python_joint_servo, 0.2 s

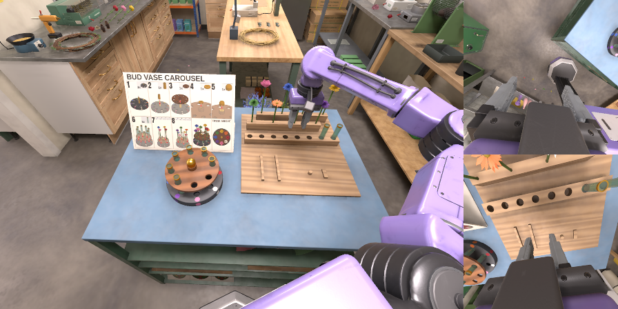R joints 111 69 70 86 -47 -110 77, 526 -442 176, 0 1 -100, -42 -91 -1, 34. L joints 161 -17 -59 91 63 -115 -18, 374 453 443, 0 0 -100, 0 -100 0, 94. Torso joints 823. Base. Head -23 50. Camera 122 -30 636, 60 -25 -76, -38 -92 0
right.servo_j([1.940, 1.202, 1.228, 1.501, -0.814, -1.921, 1.336])
right.gripper.move(0.034)
left.servo_j([2.815, -0.296, -1.030, 1.581, 1.094, -2.000, -0.308])
left.gripper.move(0.094)
torso.move(0.823)
base.move(0.000, 0.000, 0.000)
head.move(-0.393, 0.867)

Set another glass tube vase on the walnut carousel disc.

right.servo_j([1.899, 1.225, 1.240, 1.311, -0.840, -1.916, 1.125])
left.servo_j([2.815, -0.296, -1.030, 1.579, 1.095, -2.002, -0.307])
